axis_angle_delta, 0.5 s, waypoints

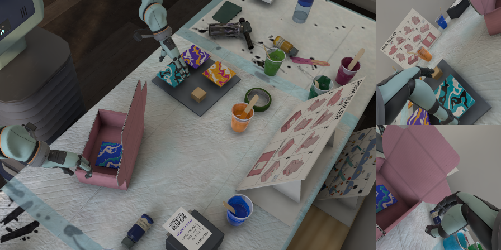R 483 -233 163, 19 9 -98, 89 41 21, 34, tips 13 16 105, 18 62 105, 3 62 105. L 462 292 77, 0 0 -100, -98 21 0, 81, tips 12 12 103, 20 -107 94, 4 -108 101. Base. Camera 928 -532 1089, -24 52 -82, 88 48 5

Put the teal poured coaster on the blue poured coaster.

right position: 0.0 0.0 0.0; gripper: 3.4; thumb: 0.0 0.0 0.0; index: 0.0 0.0 0.0; middle: 0.1 0.0 -0.1
left position: 0.0 0.1 -3.3; rotation: 0.10 -0.14 0.99 1.3; thumb: 0.0 0.0 0.0; index: 0.0 0.0 0.0; middle: 0.0 -0.1 0.0
base: 0.0 0.0 0.0
